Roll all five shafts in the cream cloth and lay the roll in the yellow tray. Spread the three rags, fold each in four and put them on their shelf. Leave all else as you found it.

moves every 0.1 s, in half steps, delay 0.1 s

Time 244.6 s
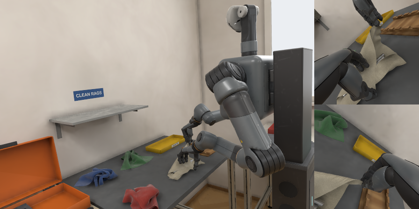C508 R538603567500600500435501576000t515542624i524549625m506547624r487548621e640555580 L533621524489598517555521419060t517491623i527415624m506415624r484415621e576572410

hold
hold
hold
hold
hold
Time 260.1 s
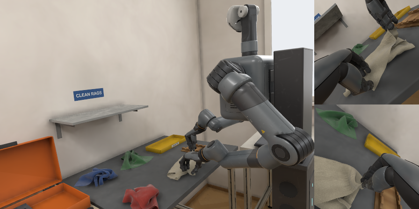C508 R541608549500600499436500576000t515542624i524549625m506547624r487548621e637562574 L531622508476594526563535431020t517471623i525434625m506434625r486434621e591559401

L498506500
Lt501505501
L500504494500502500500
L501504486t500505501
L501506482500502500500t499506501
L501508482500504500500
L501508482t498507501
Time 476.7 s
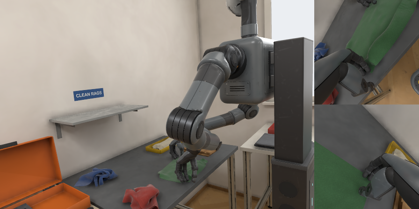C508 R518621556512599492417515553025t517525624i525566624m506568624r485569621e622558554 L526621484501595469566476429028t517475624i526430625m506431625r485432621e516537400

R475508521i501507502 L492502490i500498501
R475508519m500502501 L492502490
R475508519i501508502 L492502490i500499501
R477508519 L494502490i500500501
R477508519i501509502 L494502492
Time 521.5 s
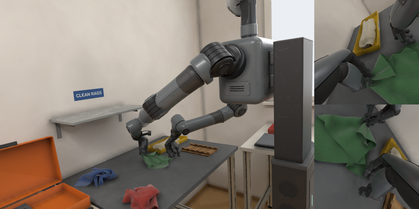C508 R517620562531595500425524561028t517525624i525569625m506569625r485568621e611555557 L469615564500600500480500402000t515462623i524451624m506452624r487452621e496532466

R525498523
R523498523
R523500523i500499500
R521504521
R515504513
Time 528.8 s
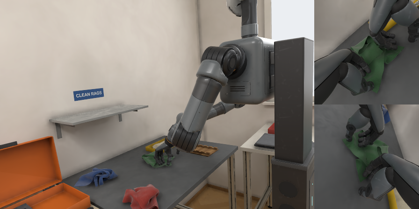C508 R515621569512598516405516473027t517524624i525568624m506569625r485568621e617545573 L500623541499600500578501437020t516472624i525436625m506435625r486436621e520557437

Lt500494500i499505500m500505500r500505500
Ri501507502 Lt500494500i499506500m500505500r500505500
Lt501493500i499506500m500505500r500505500
Lt501492499i499506500m500505500r500505500
Lt501491499i499507500m500505500r500506500
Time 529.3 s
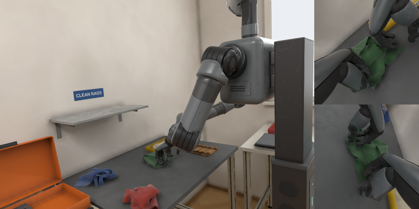C508 R515621569512598516405516473027t517524624i525568625m506569625r485568621e617545573 L500623541499600500578501437005t516466625i524444625m506443625r487444621e520557437

Lt501492499i499507499m500506500r501506500
Ri501508501 Lt501496499i499506498m500506499r501506500
Lt501498499i500503499m500506499
Lt502484495i499510497m500504498
Lt503473490i499516494m500506496
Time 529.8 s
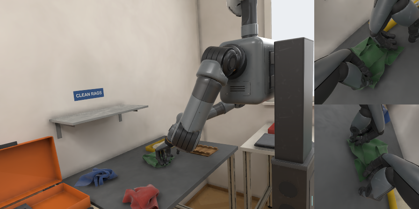C508 R515621569512598516405516473027t517524624i525568624m506569625r485568621e617545573 L500623541499600500578501437000t516464625i524447626m506449625r487453621e520557437

Ri501509501 Lt505463483i498521490m500508494
Lm500509495
L496512498t505465483
Ri501508502
hold
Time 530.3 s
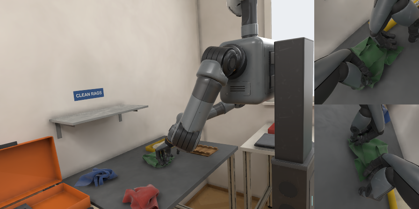C508 R515621569512598516405516473028t517524624i525568625m506569625r485568621e617545573 L500623541499600501578501437000t515461624i524447626m506448625r487453621e520557437

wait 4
Ri501509502
hold
hold
Ri501509501
hold
hold
Ri501509501 L493498488498506498500
L487484477496512498500
L481474475498516500500
Ri501510502 L479476473500518500500
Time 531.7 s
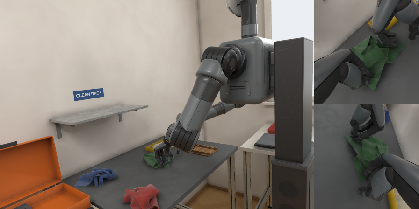C508 R515621569512598516405516473027t517524624i525568624m506569625r485568621e617545573 L498620537500600499573500432000t513460624i524448625m506448625r487453621e517554432

L479486471500518498500
L481496471500520498500
Ri501510502 L481502471500520500500
L479504471500520500500
L479502471500520498500
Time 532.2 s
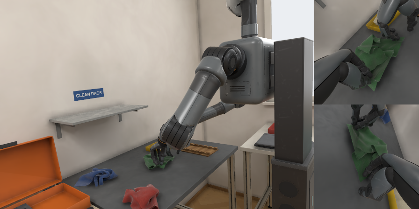C508 R515621569512598516405516473028t517524624i525568625m506569625r485568621e617545573 L493618529500600500559500419000t513460624i524449625m506448625r487453621e511547422

L479502471500518498500
Ri501511502 L479502473500518500500
L479504473500520500500
L479502473500520500500
L479502473500518500500
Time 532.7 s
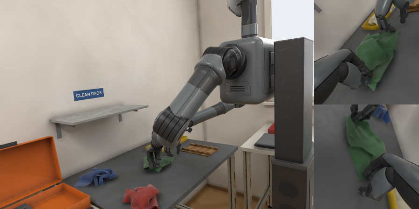C508 R515621569512598516405516473028t517524624i525568625m506569625r485568621e617545573 L487618521500600500543500410000t513460624i524449625m506448625r487453621e505539415

L483504477498516500500
L487504481498514498500
Ri501511501 L492502490500508498500
L496500498
hold
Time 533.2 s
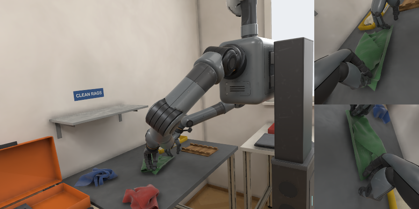C508 R515621569512598516405516473028t517524624i526569625m506569625r485568621e617545573 L485618517501600499534499406000t513460624i524449625m506448625r487453621e502533413

hold
hold
L498502502
L496502504
Ri501509502 L496504504
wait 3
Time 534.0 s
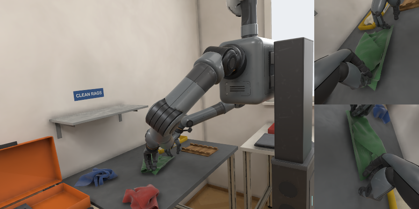C508 R515621569512598516405516473028t517524624i525569625m506569625r485568621e617545573 L485618517501600499534499406000t513460624i524449625m506448625r487453621e502534413

R500500502500500500500
R498488500498500502500
R488484497494502506500
R482484493492502508500i500496499
R480490491490502508500i499492498
R480496491488502509500i499492499
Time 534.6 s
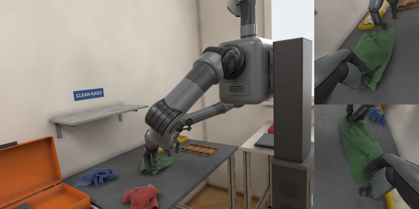C508 R512618568507599511404510473031t517524624i526575626m506569625r485568621e617545574 L484618517501600499534499406000t513460624i524449625m506448625r487453621e502533413

R480502491486502509500i500496499
R480506491488500507500
R486514495492500506500i500499500 L500500500
R494520498
R498516498
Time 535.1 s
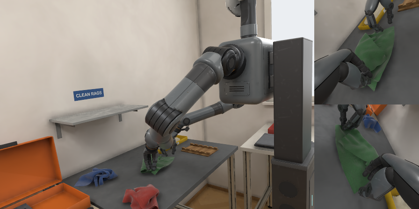C508 R507620566501600501404501473028t517524624i525569625m506569625r485568621e615546572 L484618517501600499534499406000t513460624i524449625m506448625r487453621e502533413

hold
hold
hold
R502504500
R502512500
R500516500
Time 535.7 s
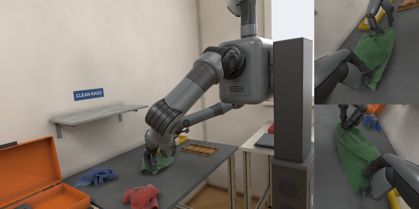C508 R507622565500600501404501473027t517524624i525568625m506569625r485568621e615546571 L484618517501600499534499406000t513460624i524449625m506448625r487453621e502533413

R502514500
R504514500t500501500i500502500
hold
R504512500i500503500
hold
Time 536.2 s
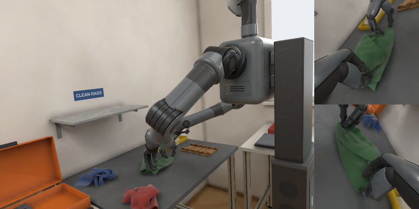C508 R507622565500600501404500473027t517525624i525567624m506568624r485568621e614546571 L484618517501600499534499406000t513460624i524449625m506448625r487453621e502533413

hold
Ri500502501
Rt499501500
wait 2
R502500500
R502490498
R496488492498500500500
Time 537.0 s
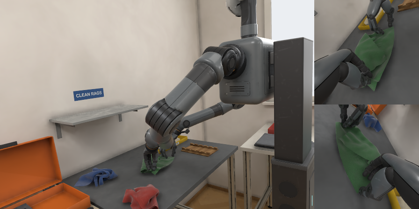C508 R507621565501600501404501473027t516526624i526570625m506569625r485568621e615546572 L484619517501600499534499406000t513460624i524449625m506448625r487453621e502533413

R493492486t501499500i500499500
R494504490
R498512496
hold
hold
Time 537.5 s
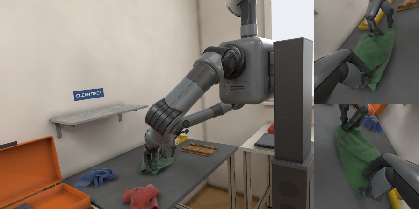C508 R506622563500600500404500473028t517525624i525569625m506569625r485568621e614547571 L484618517501600499534499406000t513460624i524449625m506448625r487453621e502533413

hold
hold
R500504500
R500512500
R502516500
Rt500501500i500501500
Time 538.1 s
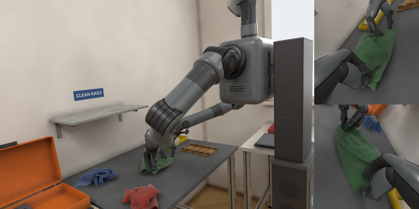C508 R506622563500600500404500473027t517524624i525568625m506568624r485568621e613547570 L484618517501600499534499406000t513460624i524449625m506448625r487453621e502533413

R504514502
R502512502i500501500
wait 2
Ri500502500
hold
Rt500502500
hold
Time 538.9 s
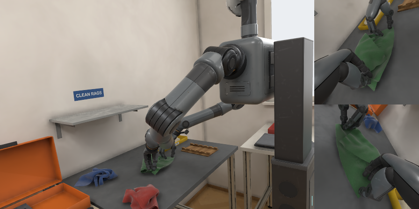C508 R506622563500600500404500473027t517525624i525569625m506568625r485568621e613547570 L484618517501600499534499406000t513460624i524449625m506448625r487453621e502533413

Ri500501501
R504510500m500501501
R502510500500500498500
Rt499501500
hold
Rt500505500i500495500m500495500r500496500
R504510502
Rt500505500i499494500m500495500r500496500
Rt500505500i499495500m500495500r500496500
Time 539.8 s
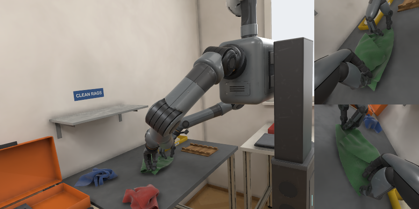C508 R506622563500600500404500473018t517530624i525564625m506564625r486565621e613547570 L484618517501600499534499406000t513460624i524449625m506448625r487453621e502533413

R504512500i499495500m500495500r500496500
Rt500505500i499494500m500495500r500496500
Rt500505500i499494500m500495500r500496500
R504510502t500505500i499494500m500495500r500496500
Rt500505500i499494500m500495500r500496500
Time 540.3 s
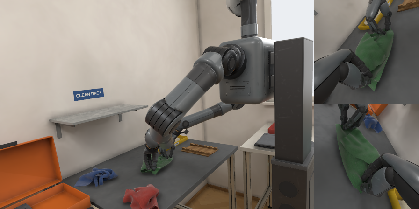C508 R506622563500600500404500473003t516536624i524555625m506556625r486559621e613547570 L484618517501600499534499406000t513460624i524449625m506448625r487453621e502533413

Rt500505500i499494499m500495500r500496500
R504512502t500506500i500494499m500495500r500496500
Rt501502500m500494500r500496500
Rt502514495i499490496m500496498r501493500
R504512502t503527489i499484493m500492496
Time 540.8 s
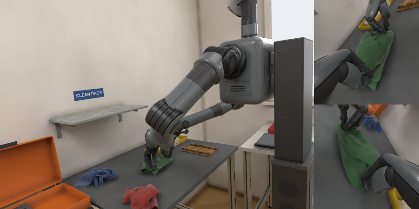C508 R505622563500600500404500473000t516538625i524550625m506550626r487553621e613547570 L484618517501600499534499406000t513460624i524449625m506448625r487453621e502533413

Rt505536483i498480490m500490494
R504510500
Ri499485492
hold
hold
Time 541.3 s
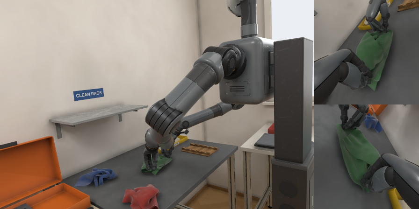C508 R506622563501600500404501473000t513544623i523547624m506549624r487548621e613547570 L484618517501600499534499406000t513460624i524449625m506448625r487453621e502533413

R504510502
hold
hold
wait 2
R502512502
hold
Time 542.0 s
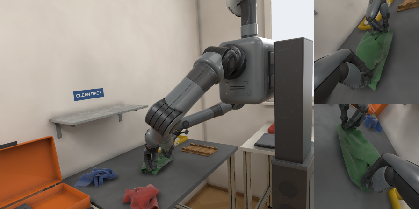C508 R506622563500600500404500473000t514544623i523547624m506550625r487548621e613547570 L484618517501600499534499406000t513460624i524449625m506448625r487453621e502533413

hold
R504510502
hold
hold
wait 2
R504498502 L498490502
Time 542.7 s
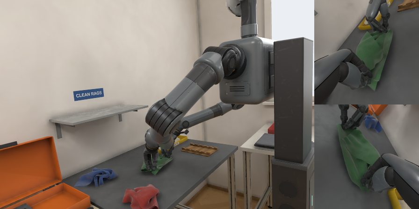C508 R506622563500600500404500473000t514544623i523547624m506550625r487548621e613547570 L484618517501600499534499406000t513460624i524449625m506448625r487453621e502533413

R504482502498502498500 L498476502500502502500
R502462502498506500500 L496460504e484472495
R502446502500508502500t507529485 L494450504502502500500e478464495
R502436502500508500500 L494442506502502500500
R500432502500508500500 L492438508500502500500
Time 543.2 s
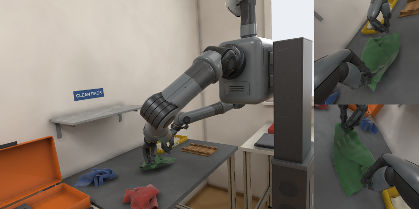C508 R507611564501600500402501478000t514544623i523547624m506551625r487548621e617546573 L483607518500600500533500406000t513460624i524449625m506448625r487453621e498526412

R498428504500508500500 L488432509500502500500
R500430504500508500500t503498501i500504501m500501500r500504500 L488434507500502500500
R498428504500510500500 L490434508500504500500
R500428504500510500500t503500500i500502500m500500499 L490434508
R500428504500510500500t502503499i500499500m500499499 L490434510498502500500
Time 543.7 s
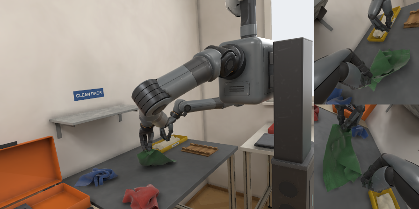C508 R507591565500600500401500487000t515542624i524551625m506552625r487551621e620543577 L480589521500600500531500405000t513460624i524449625m506448625r487453621e492515411

R500430504500510498500t502504498i500498499 L490434510498502500500
R500430504500508498500t501501499i500500499 L490434510500502500500
R498428504500508500500 L488436507500502500500
R500430502500510500500t501503499i500499500 L488434507500502500500
R500428502500510500500i500499500 L490434508
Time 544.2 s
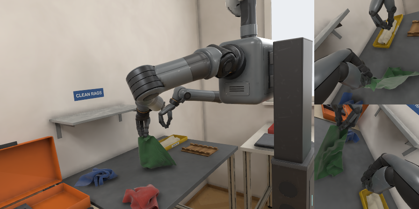C508 R507572566500600500400500496000t515542623i524552624m506552625r487551621e618539580 L477571523500600500529500404000t513460624i524449625m506448625r487453621e489504411

R500428504500508500500 L490434510500502500500
R500430504500508500500 L490436510
R500438504500508500500t501502499 L490444508500502500500e494462506
R500448502500508500500 L492452506e496470504
R498460500 L494464504500502500500
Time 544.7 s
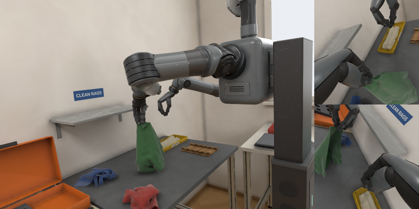C508 R507554567500600500400500504000t515542623i524551624m506552625r487551621e615534583 L474554525499600500528500404000t513460624i524449625m506447625r487453621e488495412

R498474500500504500500i500499500 L496476504
R500486500i500500499 L498488502
Ri500500499
Rt501502499i500501500
hold
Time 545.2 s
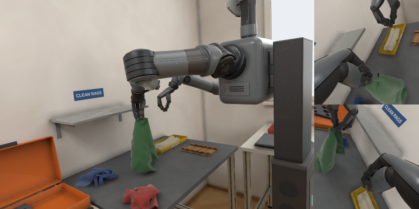C508 R507550567500600500400500506000t515542622i524553624m506552625r487551621e614533583 L474551525500600500527500404000t513460624i524449625m506447625r487453621e488493412

Ri500499500
Ri500499500
L500498500
L502498498
hold
